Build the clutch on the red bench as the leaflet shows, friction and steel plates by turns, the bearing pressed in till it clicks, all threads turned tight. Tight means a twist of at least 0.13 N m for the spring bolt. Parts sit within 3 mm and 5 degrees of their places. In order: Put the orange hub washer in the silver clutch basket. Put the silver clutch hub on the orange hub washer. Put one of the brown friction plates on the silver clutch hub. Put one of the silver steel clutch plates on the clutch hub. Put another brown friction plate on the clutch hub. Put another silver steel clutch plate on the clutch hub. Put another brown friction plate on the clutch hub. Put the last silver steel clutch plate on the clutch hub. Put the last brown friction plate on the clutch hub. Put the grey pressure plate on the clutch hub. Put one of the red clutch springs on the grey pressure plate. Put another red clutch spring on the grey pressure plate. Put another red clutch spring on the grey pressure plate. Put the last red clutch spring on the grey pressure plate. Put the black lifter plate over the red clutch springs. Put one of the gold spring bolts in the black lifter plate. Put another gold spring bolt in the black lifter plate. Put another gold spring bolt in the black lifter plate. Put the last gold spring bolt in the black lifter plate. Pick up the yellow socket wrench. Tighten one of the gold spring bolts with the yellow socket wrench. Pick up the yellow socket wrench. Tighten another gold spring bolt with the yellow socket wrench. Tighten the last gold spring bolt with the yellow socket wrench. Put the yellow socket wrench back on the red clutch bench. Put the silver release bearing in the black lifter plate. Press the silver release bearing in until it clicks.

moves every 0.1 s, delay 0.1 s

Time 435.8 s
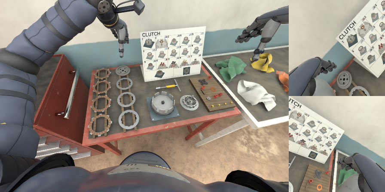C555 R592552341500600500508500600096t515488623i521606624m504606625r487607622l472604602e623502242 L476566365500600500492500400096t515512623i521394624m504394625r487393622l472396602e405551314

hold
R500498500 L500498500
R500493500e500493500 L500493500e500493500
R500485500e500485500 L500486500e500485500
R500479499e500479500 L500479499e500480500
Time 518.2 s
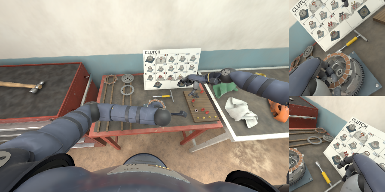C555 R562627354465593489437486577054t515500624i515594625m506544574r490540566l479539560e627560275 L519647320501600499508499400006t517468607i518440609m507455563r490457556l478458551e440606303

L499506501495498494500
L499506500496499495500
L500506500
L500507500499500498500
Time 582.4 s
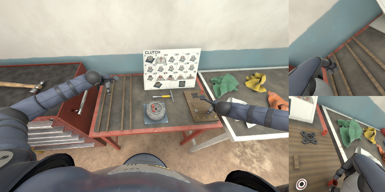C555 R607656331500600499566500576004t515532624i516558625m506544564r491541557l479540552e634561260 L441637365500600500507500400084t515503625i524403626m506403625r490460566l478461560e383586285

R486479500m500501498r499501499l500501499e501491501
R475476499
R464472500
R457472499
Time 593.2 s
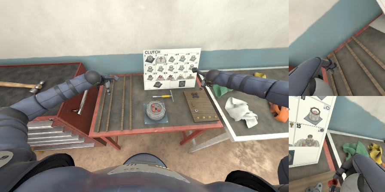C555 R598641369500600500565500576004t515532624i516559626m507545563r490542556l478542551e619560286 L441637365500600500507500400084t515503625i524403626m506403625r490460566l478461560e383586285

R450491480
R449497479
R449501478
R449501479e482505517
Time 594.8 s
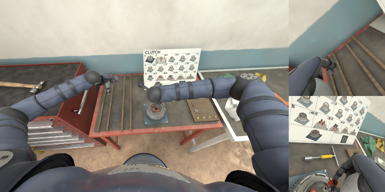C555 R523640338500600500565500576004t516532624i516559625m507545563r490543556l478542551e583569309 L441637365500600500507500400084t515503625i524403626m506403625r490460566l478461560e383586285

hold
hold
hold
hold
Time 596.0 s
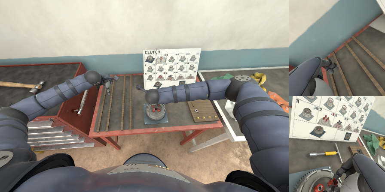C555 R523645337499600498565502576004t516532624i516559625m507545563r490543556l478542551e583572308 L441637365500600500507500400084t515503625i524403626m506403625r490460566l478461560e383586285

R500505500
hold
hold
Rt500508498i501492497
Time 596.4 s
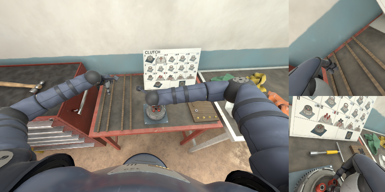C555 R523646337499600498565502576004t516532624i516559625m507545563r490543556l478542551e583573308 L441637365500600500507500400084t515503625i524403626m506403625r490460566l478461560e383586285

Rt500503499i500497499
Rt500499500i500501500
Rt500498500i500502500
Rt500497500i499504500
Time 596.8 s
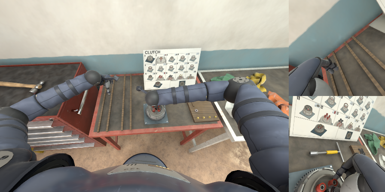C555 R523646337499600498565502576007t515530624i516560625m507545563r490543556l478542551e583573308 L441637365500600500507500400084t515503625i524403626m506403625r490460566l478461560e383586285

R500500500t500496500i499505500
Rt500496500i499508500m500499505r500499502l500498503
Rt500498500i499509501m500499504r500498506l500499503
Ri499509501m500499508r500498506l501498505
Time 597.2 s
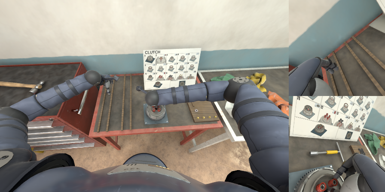C555 R523646337499600498565502576014t515526624i515566625m507544566r490541559l478541553e583573308 L441637365500600500507500400084t515503625i524403626m506403625r490460566l478461560e383586285

Ri500503500r500500502l501499502
Ri500499500m499501504r500500502l500500502
Ri500497500m499500502r500500502l500500502
R500498500m500500502
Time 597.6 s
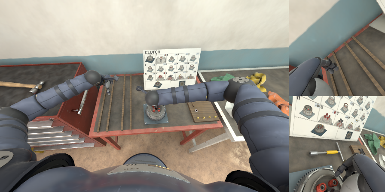C555 R523646337499600498565502576015t515526624i515569625m506544572r490541563l478540556e583573308 L441637365500600500507500400084t515503625i524403626m506403625r490460566l478461560e383586285

R500492500m500500502r500500502
R500485500r500500502l500500502
R500482499m500500501e502489502
R500485499m500500501e501490502
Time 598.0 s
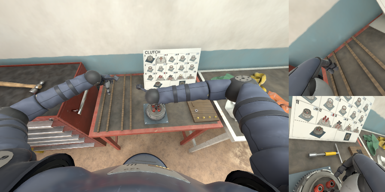C555 R523641337499600499565502576014t515526624i515568625m506543574r490541565l478540559e583571308 L441637365500600500507500400084t515503625i524403626m506403625r490460566l478461560e383586285

R500491500r500500501l501500501e501494501
R500497500
Rl501499501
hold
hold
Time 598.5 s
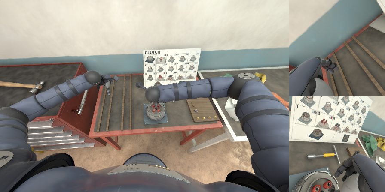C555 R523639337499600498565502576014t515526624i515568625m506543574r490541566l479539560e584569309 L441637365500600500507500400084t515503625i524403626m506403625r490460566l478461560e383586285

Rt500496501i500505501
Rt499485502i499518502
Rt500472501i500530500
Rt500468498i500530497
Rt501477496i501520496
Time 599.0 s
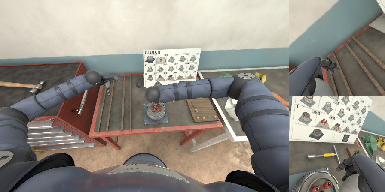C555 R523639337499600498565502576062t515495625i515601625m506543574r490541566l479539560e584569309 L441637365500600500507500400084t515503625i524403626m506403625r490460566l478461560e383586285

hold
Rt500496499
hold
hold
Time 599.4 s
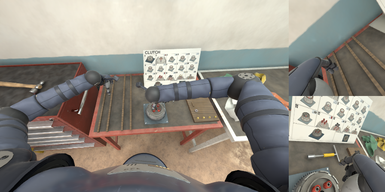C555 R523639337499600498565502576072t515488623i515606624m506543574r490541566l479539560e584569309 L441637365500600500507500400084t515503625i524403626m506403625r490460566l478461560e383586285

hold
hold
R505490502500498500500t500502501i500494502
R513482505501496500500t500510501i500484501
R526489510501491500500t500511501i500484498
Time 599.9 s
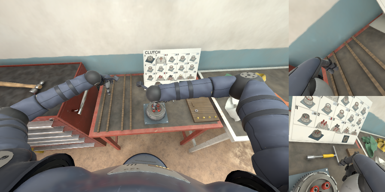C555 R525636338499600499563502578065t515490624i515598626m506543574r490540566l479539560e587566308 L441637365500600500507500400084t515503625i524403626m506403625r490460566l478461560e383586285

R537503514500486500500t500513501i500489495e538487484
R544510517500484500500i500488483e542488479
R544511518500483500500i501489485e541489476
R543511517501483500500t500501497i500495491
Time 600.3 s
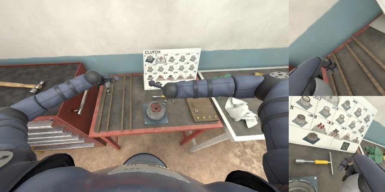C555 R542638345499600499544502590042t515504625i516578610m506543574r490540566l479539560e603561300 L441637365500600500507500400084t515503625i524403626m506403625r490460566l478461560e383586285

R543511517501484500500t500505493i500498498
R544511517501484500500t500510485i500499499
R544511517501484500500t501511484e526493475
R544512518501484500500t500506493i500499499
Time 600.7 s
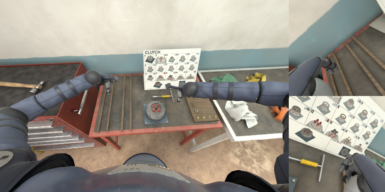C555 R560643353500600499521501598030t516514611i516576608m506543574r490540566l479539560e617559289 L441637365500600500507500400084t515503625i524403626m506403625r490460566l478461560e383586285

R543512518500484500500t500501502i501496499m500500498r500500498l500500498
R542513517500486500500t500500499i500499500m500501500r500499500l500500499
R541513517501488500500t500500499i500498500m500500499r500500499
R539516515501491500500t500500496i499502501m500500501r500500501l500500501e502497498
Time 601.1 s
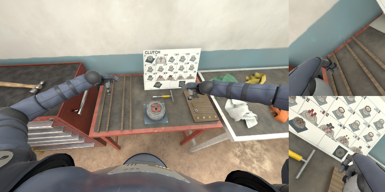C555 R579649360500600500500500600028t516516610i516574607m506544573r490540566l479539559e622558282 L441637365500600500507500400084t515503625i524403626m506403625r490460566l478461560e383586285

R536516514501493500500t499498500i500501500e499498502
R533516514500495500500t500502500i501498499m500500499r500500499l500500499e497501503
R530516513t500499500i500500499m500500501r500501500l501500500e497509502
R525514510501499500500t500502499i500498500m500500499r500500499l500500499e497510502
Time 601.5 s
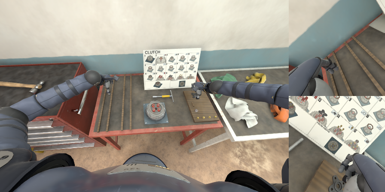C555 R593656366500600500492500600027t515516609i517574607m506544573r490540565l479539559e621559284 L441637365500600500507500400084t515503625i524403626m506403625r490460566l478461560e383586285

R519511507t500504499i500497500m500500497r500500497l500501498e498510501
R511505504t501506499i501495499r500500497l501500497e499508501
Rt501500498i500503501m500500502r500500502l500500501
Ri499505501r500500502l500500502
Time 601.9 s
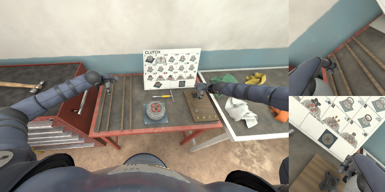C555 R598659368500600500492500600022t516520608i517571607m506544572r490540564l479539557e620561284 L441637365500600500507500400084t515503625i524403626m506403625r490460566l478461560e383586285

Rr500500502l500500502
R500502500r500500501
R500509501
R500517501499500500500
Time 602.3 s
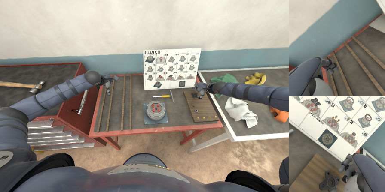C555 R598661369500600500492500600027t516518606i516576608m506544574r490540566l479539559e620563284 L441637365500600500507500400084t515503625i524403626m506403625r490460566l478461560e383586285

R499518501
R499514501
R500507500
R500502499
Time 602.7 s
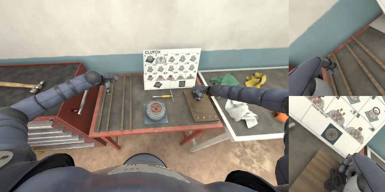C555 R598666369500600500492500600027t516517606i516575607m506544574r490540566l479539559e618566286 L441637365500600500507500400084t515503625i524403626m506403625r490460566l478461560e383586285

hold
hold
Rt500504500i500496501
Rt500505500
Ri500495500
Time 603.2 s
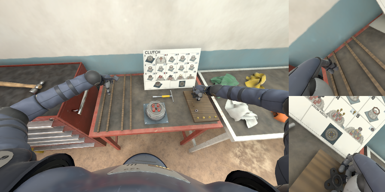C555 R598666369500600500492500600024t516519606i516574607m506544574r490540566l479539559e618566286 L441637365500600500507500400084t515503625i524403626m506403625r490460566l478461560e383586285

Ri501495500
Rt501502500i501495500
R501502499500500500500t500497500i500500501
Rt500500499i500498499m500500499r500500499
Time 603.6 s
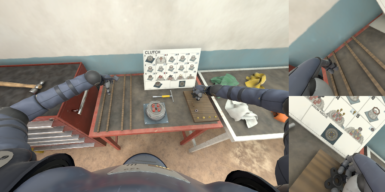C555 R598666369500600500492500600020t517521607i517570607m506544574r490540566l479539559e618566286 L441637365500600500507500400084t515503625i524403626m506403625r490460566l478461560e383586285

R500502499t500503499i500496499m500500497r500500497l500500498
Rt500506498i501493498l501500497
Rt500506499m500500497r500500497
Rm500500497r500500497l501501497
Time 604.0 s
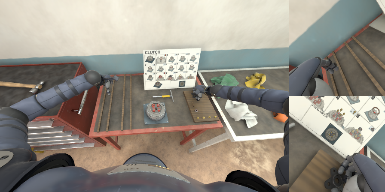C555 R598666369500600500492500600020t517522606i517570607m506544571r490540563l479539557e618566286 L441637365500600500507500400084t515503625i524403626m506403625r490460566l478461560e383586285

Rm500500497r500500497
Rm500500497r500500497l500500498
R501501500m500500497r500500497l500500498
R500495500
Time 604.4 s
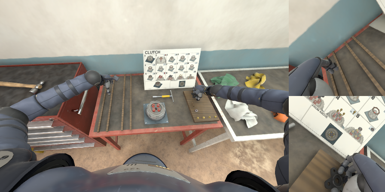C555 R598666369500600500492500600020t517522607i517570607m506544567r490540559l479540554e618566286 L441637365500600500507500400084t515503625i524403626m506403625r490460566l478461560e383586285

R499489499m500500497r500501498l500501498
R494482498
R488478495
R479471491m500501498r499501499l500501499
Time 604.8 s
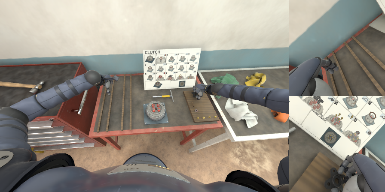C555 R595659367500600500492500600020t517522607i517570608m506544564r490541558l479541552e620563283 L441637365500600500507500400084t515503625i524403626m506403625r490460566l478461560e383586285

R472466487
R465465484e508485492
R460471482r500501499
R456480480
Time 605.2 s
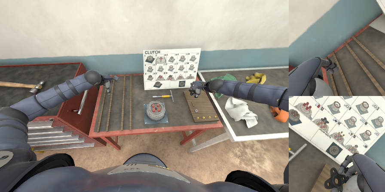C555 R582646361500600501492499600020t517522607i517570608m506545563r490542557l478542551e624558279 L441637365500600500507500400084t515503625i524403626m506403625r490460566l478461560e383586285

R453489479
R451496478
R451500478e488506515
R451501478
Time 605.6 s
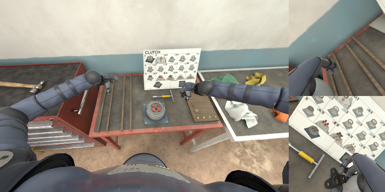C555 R559643351500600500492500600020t517522607i517570608m506545563r490542556l478542551e622560282 L441637365500600500507500400084t515503625i524403626m506403625r490460566l478461560e383586285

R451501479
R451501478
R451501478e476512522
R453501478e473511523
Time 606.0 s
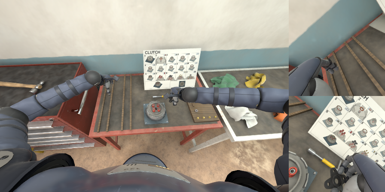C555 R540644342500600500492500600020t517522607i517570608m506545563r490542556l478542551e613566291 L441637365500600500507500400084t515503625i524403626m506403625r490460566l478461560e383586285

R456501480500501500500e472511522
R463502483
R470503487
R477504490
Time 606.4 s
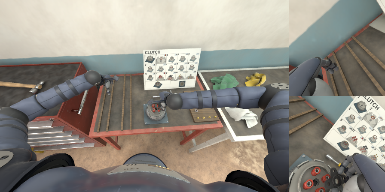C555 R524644335500600500493500600020t517522607i517570608m506545563r490542556l478542551e603570298 L441637365500600500507500400084t515503625i524403626m506403625r490460566l478461560e383586285

R482505492
R490503495
hold
hold
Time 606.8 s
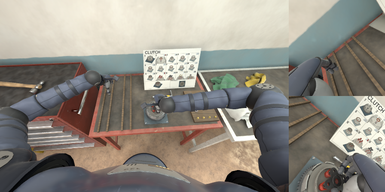C555 R519646333500600500493500600020t517522607i517570608m506545563r490542556l478542551e598573300 L441637365500600500507500400084t515503625i524403626m506403625r490460566l478461560e383586285

hold
hold
R500503500500499500500
R499506500500498500500
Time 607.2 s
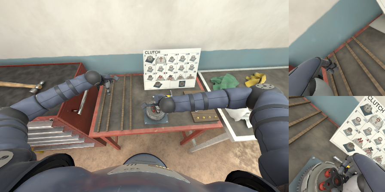C555 R519646333500600500493500600020t517522607i517570608m506545563r490542556l478542551e598573300 L441637365500600500507500400084t515503625i524403626m506403625r490460566l478461560e383586285

R500507500500498500500
R500505500
hold
hold
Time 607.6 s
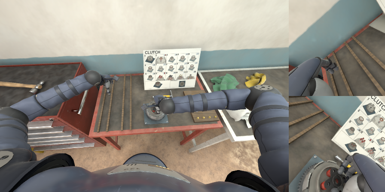C555 R519648333500600500491500600020t517522607i517570608m506545563r490542556l478542551e598574300 L441637365500600500507500400084t515503625i524403626m506403625r490460566l478461560e383586285

Rt500504498i501495498r500501500
Rt500501499i500498499
Rt500499500i500501500r500499500
Rt500497500i500502500r500499500
Rt499496500i499504500
Ri499504500m500500501r500500501l500500501
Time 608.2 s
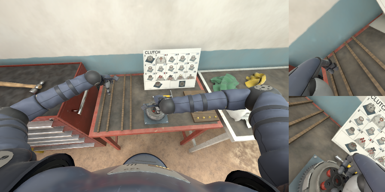C555 R519648333500600500491500600023t517520607i517571608m506545563r490542556l478542551e598574300 L441637365500600500507500400084t515503625i524403626m506403625r490460566l478461560e383586285

Rt500499500m500499505r500500503l500500503
Ri500501500m500498507r500499503l500499503
Rm500499507r500499507l501498505
Rm500500506l500499503
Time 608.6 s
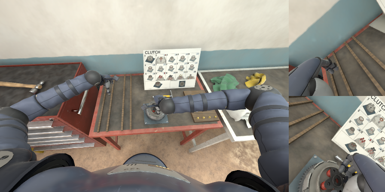C555 R519648333500600500491500600026t516518607i516575608m506543570r490541561l478540555e598574300 L441637365500600500507500400084t515503625i524403626m506403625r490460566l478461560e383586285

R501498500
R505489499500501501500m500500503r500500502l500500502e505492499
R512482498500503501500r500500502e513487496
R528487495501508501500e523491487
